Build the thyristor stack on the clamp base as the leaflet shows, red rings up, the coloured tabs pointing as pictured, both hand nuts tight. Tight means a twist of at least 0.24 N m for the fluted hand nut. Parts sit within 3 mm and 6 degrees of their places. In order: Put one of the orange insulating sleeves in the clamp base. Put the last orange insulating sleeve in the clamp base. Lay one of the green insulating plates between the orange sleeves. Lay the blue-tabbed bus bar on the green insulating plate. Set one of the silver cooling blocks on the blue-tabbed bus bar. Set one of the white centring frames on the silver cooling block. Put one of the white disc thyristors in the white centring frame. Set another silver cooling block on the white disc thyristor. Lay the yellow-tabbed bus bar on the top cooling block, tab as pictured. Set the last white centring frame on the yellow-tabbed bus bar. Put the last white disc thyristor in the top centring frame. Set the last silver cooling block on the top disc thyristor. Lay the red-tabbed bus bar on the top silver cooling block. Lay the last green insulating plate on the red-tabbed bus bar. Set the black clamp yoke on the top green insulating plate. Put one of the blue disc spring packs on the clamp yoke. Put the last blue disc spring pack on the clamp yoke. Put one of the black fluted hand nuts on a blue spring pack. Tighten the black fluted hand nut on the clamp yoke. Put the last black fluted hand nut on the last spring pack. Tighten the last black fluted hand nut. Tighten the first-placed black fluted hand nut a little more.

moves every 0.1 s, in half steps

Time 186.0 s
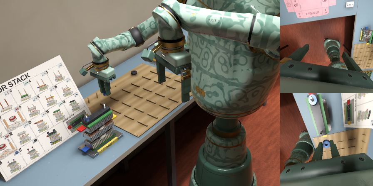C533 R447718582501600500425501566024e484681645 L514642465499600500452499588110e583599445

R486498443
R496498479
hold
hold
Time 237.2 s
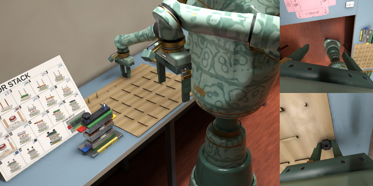C533 R461771710500600500426500567033e515685674 L514642465499600500452499588110e583599445

hold
hold
R497476473500476502500
R494452440500452500500
R495444412498430500500
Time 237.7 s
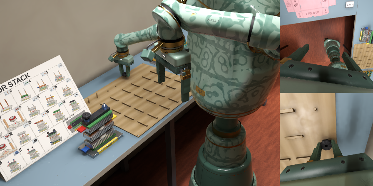C533 R460766705500600501416499554033e522685676 L513642465499600500452499588110e583599445

R494448395498416500500
R491452387498410500500
R489454385498408498500e511496506
R489452385496406497500e497494506
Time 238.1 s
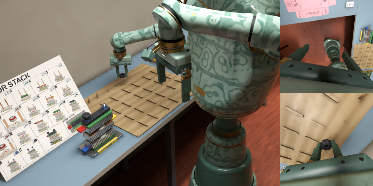C533 R458755683499600501400499494033e529685679 L514642465499600500452499588110e583599445

R489450385496406497500e485490506
R489450387498406500500
R489450387498406500500
R489452388498408500500
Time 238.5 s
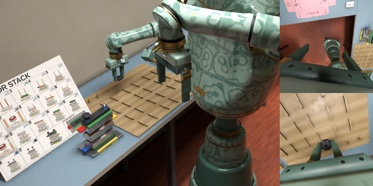C533 R455745659499600500426500432033e524682680 L514642465499600500452499588110e583599445

R489450387498408500500e447488491
R489450387498408500500e440492482
R489450388498408500500e436494473
R489450388498408500500e433498462
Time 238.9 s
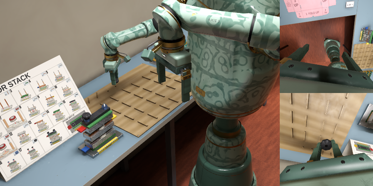C533 R452735635499600500484499401033e512680677 L514642465499600500452499588110e583599445

R489450388498408500500e431504452
R487450386498406500500e431508441
R487450388498408500500e433510432
R487450388500408500500e434510422
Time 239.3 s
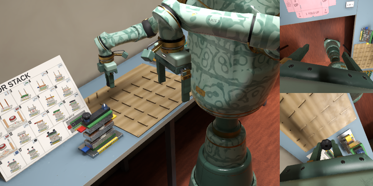C533 R449725611500600499551499414033e498681665 L514642465499600500452499588110e583599445

R488454390500410500500e440508415
R488462390498410500500
R490470395498410500500e450496414
R490480407498420500500e461496422
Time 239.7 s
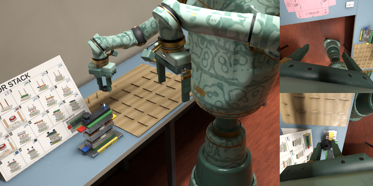C533 R447717588501600499593499464033e485681647 L514642465499600500452499588110e583599445

R491488421498432500500
R498496455500460500500
R501498484500486502500
hold
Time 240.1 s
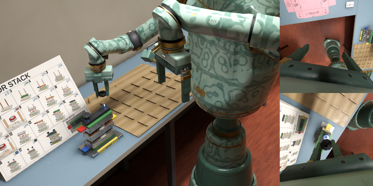C533 R445715577501600500600499496033e481682636 L514642465499600500452499588110e583599445

hold
hold
hold
R500520502
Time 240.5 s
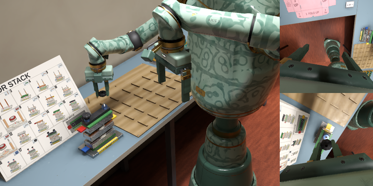C533 R445715577500600499600499496033e482682637 L514642465499600500452499588110e583599445

R500540502
R502544500498500500500
R500536500
R500528500
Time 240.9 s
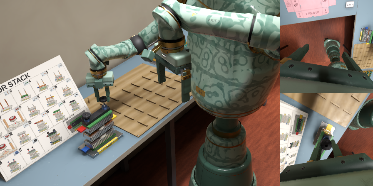C533 R445723577501600498600499496033e486687635 L514642465499600500452499588110e583599445

R500518500e514516492
hold
hold
R500500500
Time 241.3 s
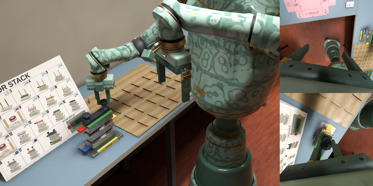C533 R445726577501600498600499496033e488689634 L514642465499600500452499588110e583599445

hold
hold
R500506500
R500512500500508500500
R500508500500548502500
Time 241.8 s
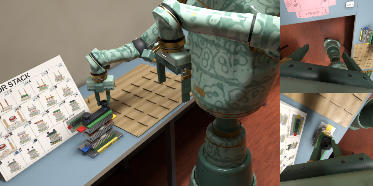C533 R445727577501600498600499494033e488690634 L514642465499600500452499588110e583599445

R498504500500592502500e502500502
R498504500500614502500
R498504502500620502500
R498504502502620502500e501500504
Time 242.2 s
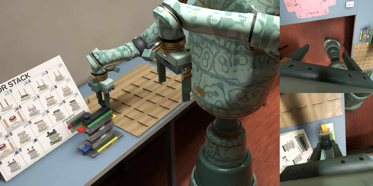C533 R445727577500600498569499428033e487689635 L514642465499600500452499588110e583599445

R498504502502618502500
R498504502502620502500
R498504502502622502500e498498502
R498504502502620502500
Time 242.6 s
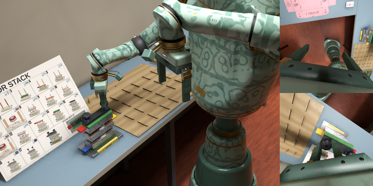C533 R445727577499600499490499401033e487688635 L514642465499600500452499588110e583599445

R498504502502620502500
R500504502504620503500e496496499
R499504504504622501500
R499504504502620500500e496496499
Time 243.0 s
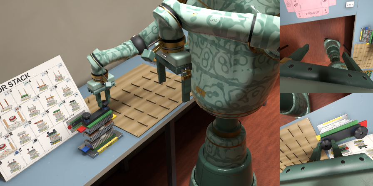C533 R445727577499600500417499444033e486687636 L514642465499600500452499588110e583599445

R499504504502618500500
R499504504502620500500
R499504504502620500500e494494501
R499504504502622500500
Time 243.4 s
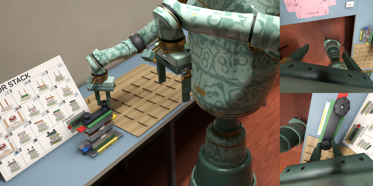C533 R445727577500600501403500526033e485686636 L514642465499600500452499588110e583599445

R500504502502620500500
R500504502502620500500e496494501
R502504502502620500500
R502504502502620500500
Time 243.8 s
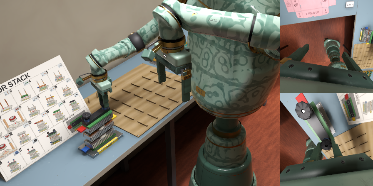C533 R445727577501600500458500591033e483684637 L514642465499600500452499588110e583599445

R502504502502620500500e497494506
R502504502502620500500
R500504502502620500500
R500504502500620500500e499496506
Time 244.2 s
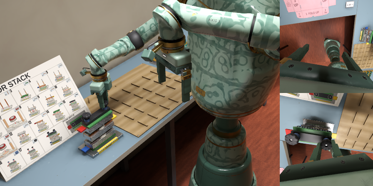C533 R445727577501600499542500591033e482682639 L514642465499600500452499588110e583599445

R500504502500612500500
R500504502502572500500
hold
hold
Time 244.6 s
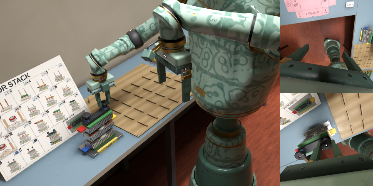C533 R445727577501600498582500557033e482681639 L514642465499600500452499588110e583599445

hold
R502502502500454500515
R502502502500408500500e505508493
R502500500502386498500
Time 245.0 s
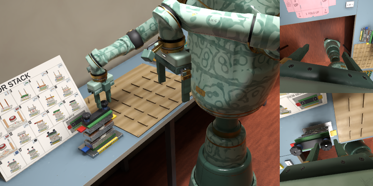C533 R445728577502600499560500580048e483682639 L514642465499600500452499588110e583599445

R502500500502386498500
R500498500500386500500e503508492
R500500502500384500500
R500500500500384500500
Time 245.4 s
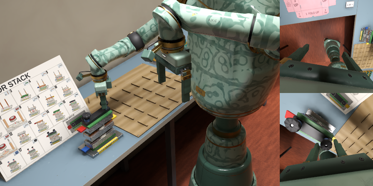C533 R445728577501600501479500598048e483683638 L514642465499600500452499588110e583599445

R500498500500386498500e505510493
R500498500500386498500
R500500502500386500500
R500500500500384500500e509510495
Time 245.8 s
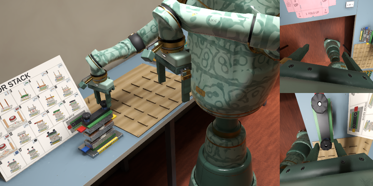C533 R445728577501600502413500550048e484685637 L514642465499600500452499588110e583599445

R502500500500384500500
R500500500500384500500
R500500500500384500500e507508497
R500500500500386500500
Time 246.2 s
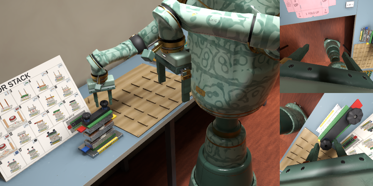C533 R445728577499600501405499468048e486687636 L514642465499600500452499588110e583599445

R500498500500386500500e507510495
R500498500500384500500
R502500500500384500500
R500500500500384500500e507506497
